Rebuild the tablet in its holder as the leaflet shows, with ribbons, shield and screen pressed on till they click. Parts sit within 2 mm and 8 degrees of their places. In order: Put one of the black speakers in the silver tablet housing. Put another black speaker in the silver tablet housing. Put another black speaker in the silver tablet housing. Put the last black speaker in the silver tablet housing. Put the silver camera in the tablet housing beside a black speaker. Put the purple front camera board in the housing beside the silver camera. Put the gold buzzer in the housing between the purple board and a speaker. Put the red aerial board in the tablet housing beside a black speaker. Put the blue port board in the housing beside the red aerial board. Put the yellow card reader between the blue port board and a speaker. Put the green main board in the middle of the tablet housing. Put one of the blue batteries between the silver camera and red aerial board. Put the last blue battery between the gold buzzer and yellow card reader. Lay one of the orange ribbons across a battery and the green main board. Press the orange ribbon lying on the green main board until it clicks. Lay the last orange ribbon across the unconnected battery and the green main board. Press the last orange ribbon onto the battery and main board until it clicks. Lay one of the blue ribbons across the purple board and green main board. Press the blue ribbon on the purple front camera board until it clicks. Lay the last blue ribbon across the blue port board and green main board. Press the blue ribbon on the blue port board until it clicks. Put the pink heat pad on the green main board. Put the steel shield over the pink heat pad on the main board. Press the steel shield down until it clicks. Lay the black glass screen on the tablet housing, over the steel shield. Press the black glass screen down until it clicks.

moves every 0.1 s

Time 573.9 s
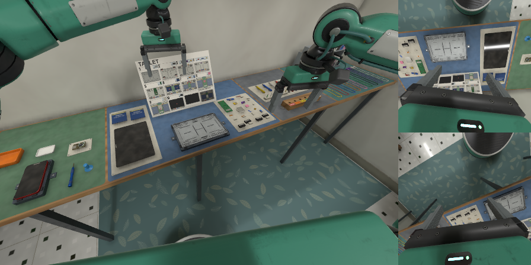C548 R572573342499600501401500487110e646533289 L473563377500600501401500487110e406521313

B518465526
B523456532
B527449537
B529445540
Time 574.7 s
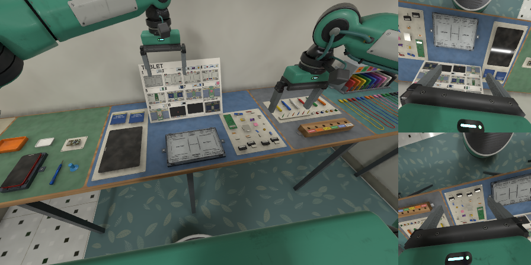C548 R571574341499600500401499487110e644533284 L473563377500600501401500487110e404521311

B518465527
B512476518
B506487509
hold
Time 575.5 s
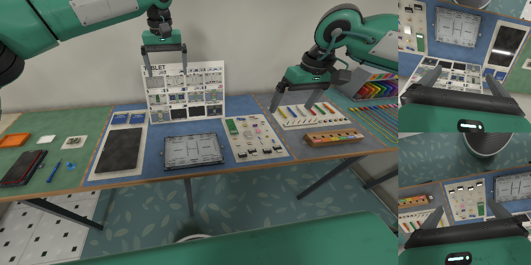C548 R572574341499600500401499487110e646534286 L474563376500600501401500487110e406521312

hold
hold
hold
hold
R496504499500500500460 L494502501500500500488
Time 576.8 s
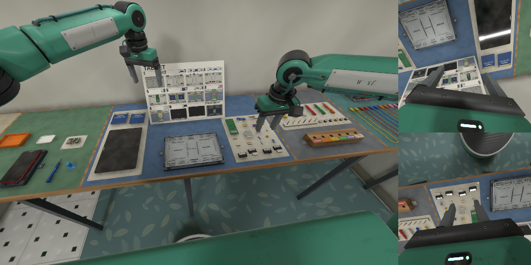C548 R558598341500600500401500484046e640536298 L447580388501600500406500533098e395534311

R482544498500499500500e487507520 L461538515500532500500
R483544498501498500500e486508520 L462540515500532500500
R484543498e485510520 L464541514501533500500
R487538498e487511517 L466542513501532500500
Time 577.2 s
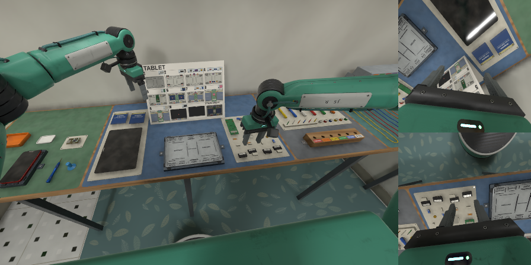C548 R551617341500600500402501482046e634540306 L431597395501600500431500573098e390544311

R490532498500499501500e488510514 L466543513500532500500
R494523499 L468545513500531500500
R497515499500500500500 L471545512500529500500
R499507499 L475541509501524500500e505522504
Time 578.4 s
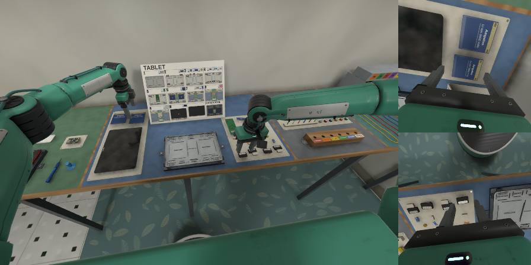C548 R548628340500600500402500482046e631543311 L411628404500600500488500599098e393561313

hold
hold
L500501498
R500501498
hold
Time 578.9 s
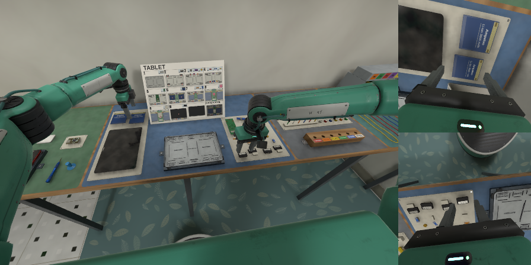C548 R548628340500600500402500482046e631543311 L411628404500600500487500599098e392561313

hold
hold
R502505503
R503511506
R503517506501501500500 L500500499
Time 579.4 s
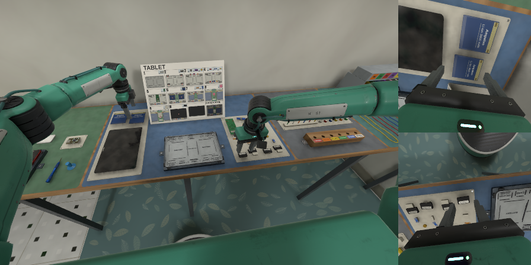C548 R549630342500600500402500482046e631544311 L411628404500600500487500599098e392561313

R503521504
R502521502
R500518500
R500512499
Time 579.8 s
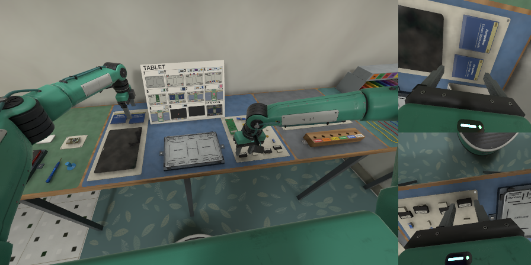C548 R549638343500600501402500483046e630548313 L411628404500600500487500599098e392561313

R500507499
R500503499
hold
hold
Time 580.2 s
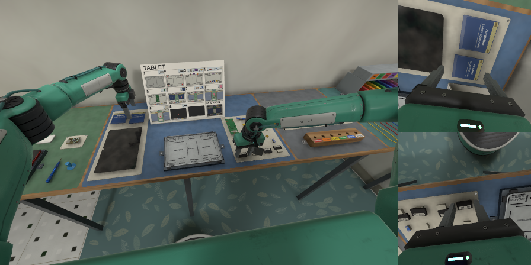C548 R550640343500600501402500483046e630549313 L411628404500600500487500599098e392561313

R500500499500500500490
hold
hold
hold
R499498500
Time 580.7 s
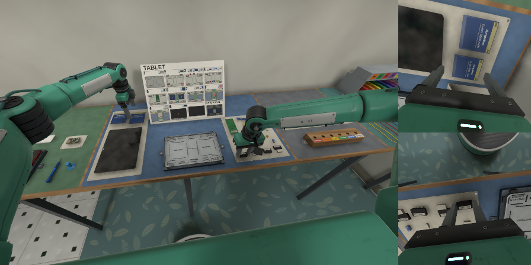C548 R550640343500600501402500483037e630549313 L411628404500600500487500599098e392561313

R499493500
R492488501500500501500e496491503
R480484504
R467484508500501501500
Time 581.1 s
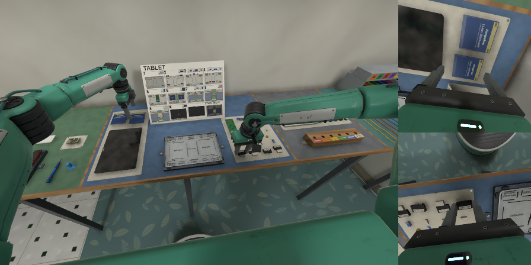C548 R545635344499600501402499483037e627547315 L411628404500600500487500599098e392561313

R457487511500501501500
R452491511500501502500
R449493512e457496527
R449496512500501502500e455497525
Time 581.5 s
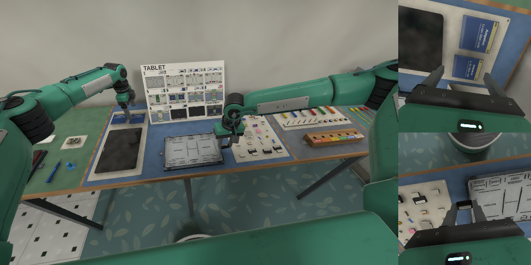C548 R526631349497600500401497484037e611545326 L411628404500600500487500599098e392561313

R448497512500501502500e454500523
R449499512499501502500e455503520
R449500513500501503500e456504517
R449501513
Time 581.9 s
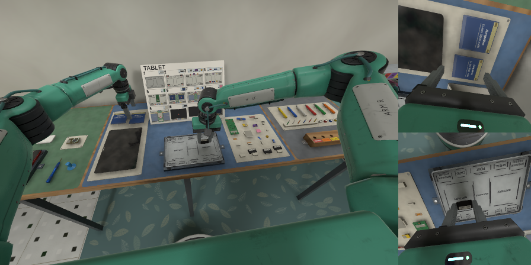C548 R503630355494600499401494486037e592545335 L411628404500600500487500599098e392561313

R449502512500500502500
R449504512500501502500
R450505512501501503500
R454507511
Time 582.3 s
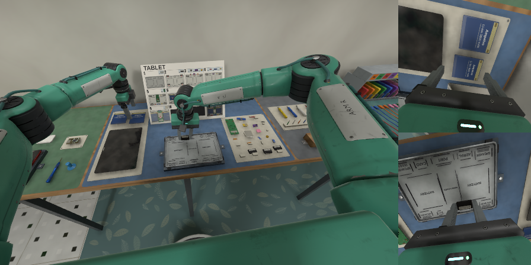C548 R481631361492600499401492487037e572550340 L411628404500600500487500599098e392561313

R461509510500501502500
R470509508
R481508505e480506500
R490506502e487502500
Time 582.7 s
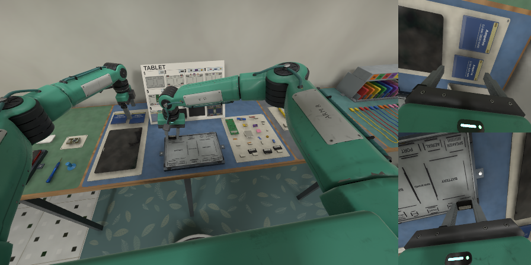C548 R468634364490599499401490488037e559554340 L411628404500600500487500599098e393561313

hold
hold
hold
hold
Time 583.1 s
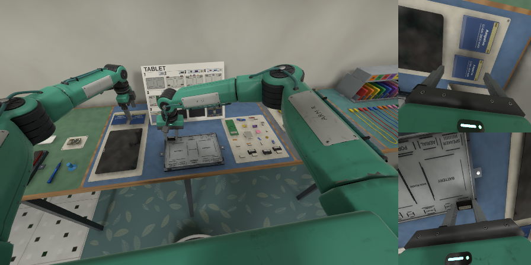C548 R467636365490599499401490488037e558555340 L411630404500600500487500599098e393562313

hold
hold
R501500499
hold
R501500499
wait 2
R501505499
R501509500500499501500
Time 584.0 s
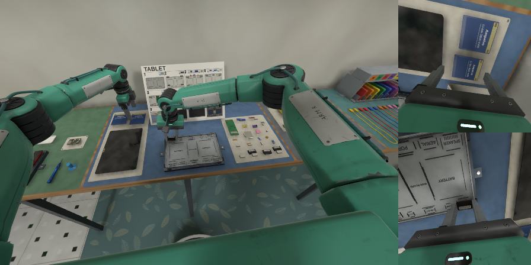C548 R467637365490599499401490488037e558556340 L411630404500600500487500599098e393562313

R501509499
R500506499
R500503499
hold
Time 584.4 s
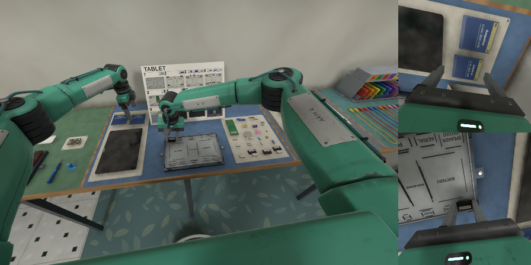C548 R467640365489599499401489487037e558557340 L411630404500600500487500599098e393562313

R501501499
R501501499500500500503
hold
R500499499
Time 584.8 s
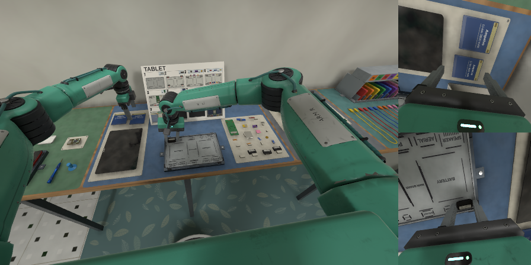C548 R467640365489599499401489487040e558558340 L411630404500600500487500599098e393562313

R500495499
R502489499
R514485498
R527484495500500499500
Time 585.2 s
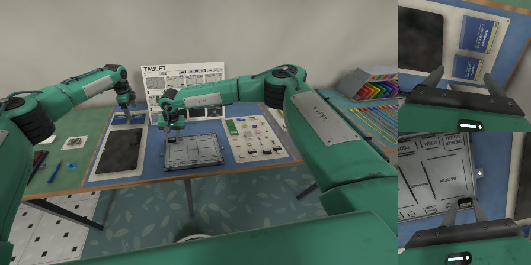C548 R468636365489599499401489487040e561555340 L411630404500600500487500599098e393562313

R540486493
R549489492500499498505
R553493491500498498500
R553495491500498498500e545489491
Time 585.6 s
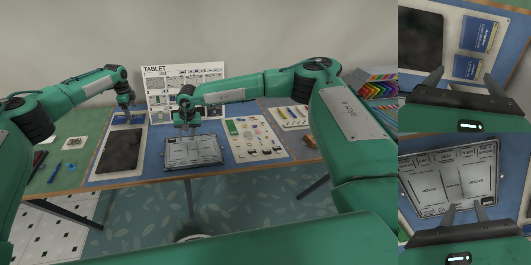C548 R485631362491600499401491486045e579550339 L411630404500600500487500599098e393562313

R554497491500499498500e546489488
R553498491500499498500
R553500491500499498500
R553501492500499498500
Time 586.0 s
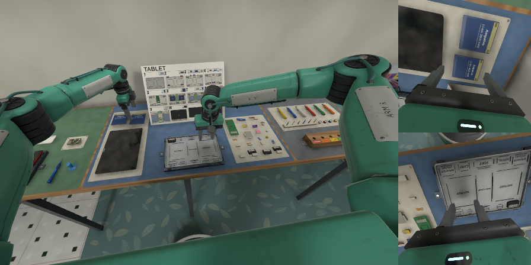C548 R508629358493600499402493484045e599547332 L411630404500600500487500599098e393562313

R553502491500499498500
R553503491500499498500e541497477
R552505491500499498500e540497475
R552506491500499498500
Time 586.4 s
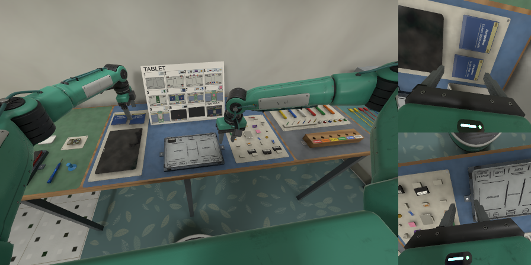C548 R534631354496600500402496482045e618546322 L411630404500600500487500599098e392562313

R553508491500499498500
R550510492501499498500
R544512492500499498500
R536513493500499498500e521504479
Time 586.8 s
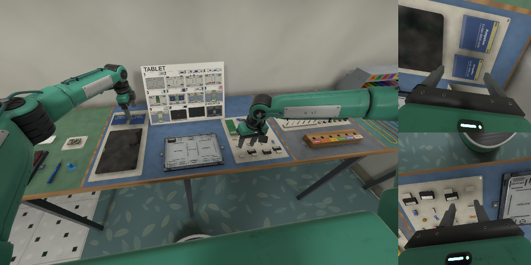C548 R555635351498600500402499481045e633549309 L411630404500600500487500599098e392562313

R524511495e512501487
R514508497e506501493
R506505499e503502497
hold
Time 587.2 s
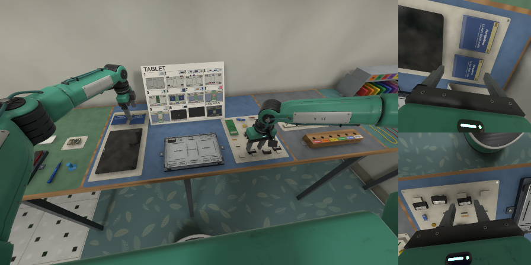C548 R563638350499600501402500480045e637550305 L411630404500600500487500599098e392562313

hold
hold
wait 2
R498500499
hold
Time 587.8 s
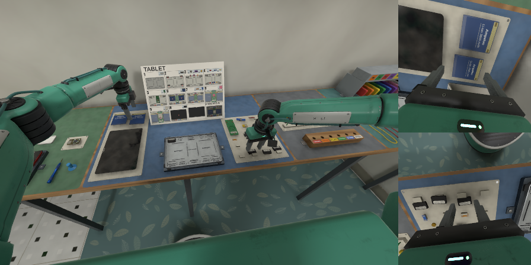C548 R562638350500600501402500480045e637550305 L411630404500600500487500599098e392562313

R499501499
hold
hold
R500506499
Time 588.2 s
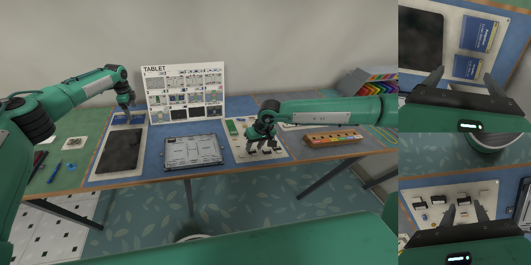C548 R562638350500600501402500480045e637550305 L411630404500600500487500599098e392562313

R500512499
R501512499
R500508499
R500505499
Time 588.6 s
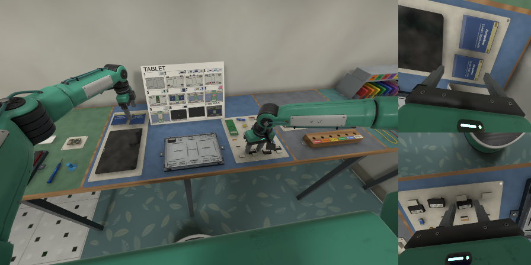C548 R563643350500600500402500480045e636552306 L411630404500600500487500599098e392562313

R500503499
hold
hold
R499501499500500500490
hold
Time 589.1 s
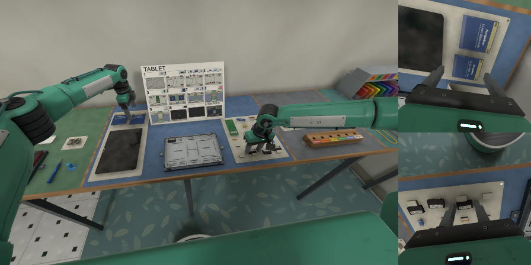C548 R563643350500600500402500480039e636552306 L411630404500600500487500599098e392562313

R500500499
hold
R500498499
R499493499
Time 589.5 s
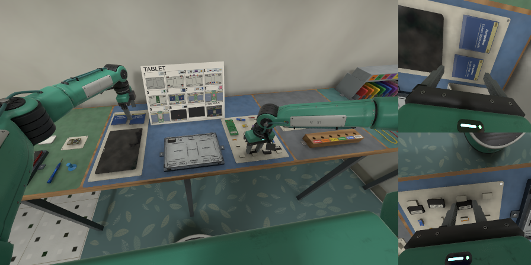C548 R563643350500600500402500480037e636552306 L411630404500600500487500599098e392562313

R495487501
R487482505500501499500
R476481510501501498500
R466484515501501498500e470488528
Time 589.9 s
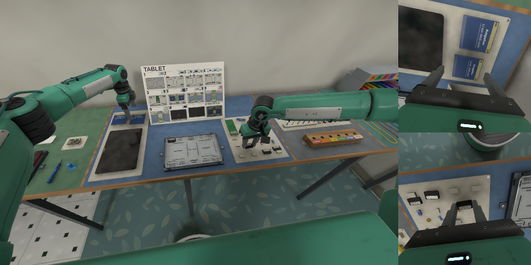C548 R555635353501600501402501481037e633549310 L411630404500600500487500599098e392562313

R460489517500502497500
R458492518501502497500
R458496517501502498500
R458499517501502498500
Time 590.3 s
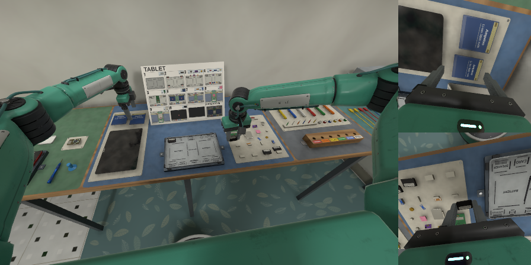C548 R540632360505600501401505484037e617546323 L411630404500600500487500599098e393562313

R457502518501502497500e452498527
R458504518
R461507516501501498500
R467510513501502498500
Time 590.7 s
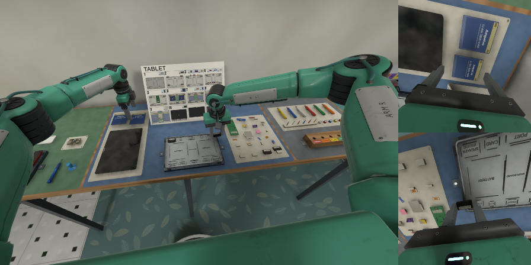C548 R520634369509600502401509486037e597547333 L411630404500600500487500599098e393562313

R475510510
R485509506
R493507503500500500500
hold
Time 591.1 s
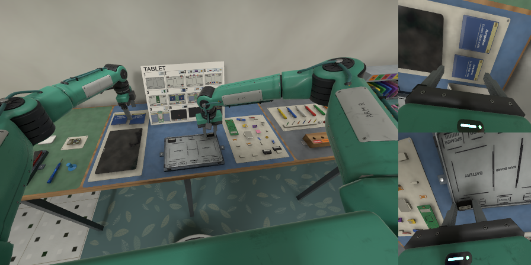C548 R514637371510599501401510488037e588550336 L411630404500600500487500599098e392562313

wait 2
R500500499
hold
R500503499
R500506499
